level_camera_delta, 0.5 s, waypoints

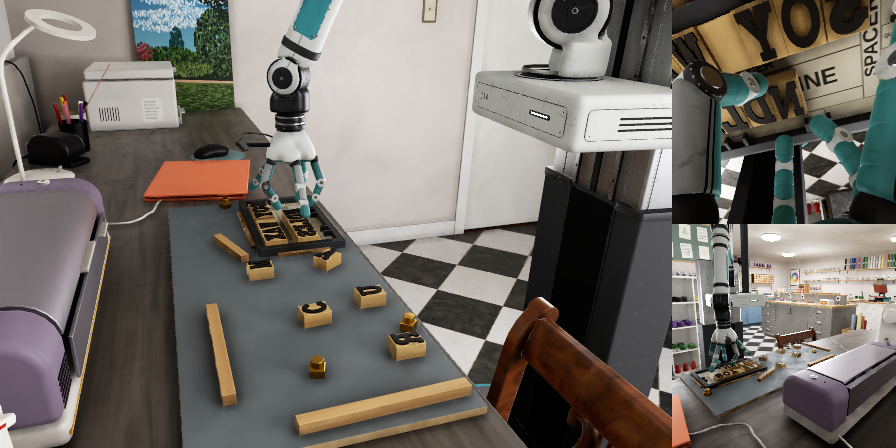R -87 372 1056, 1 100 -2, 82 0 57, 51, tips 0 -34 146, 109 -36 133, 19 27 147, -19 27 146, -110 -36 132. Base. Camera 436, 0 37 93, 100 -1 0

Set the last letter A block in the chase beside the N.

R536485410502501502501t500501500i503499497m501501500r500500500l498499498 B500500500
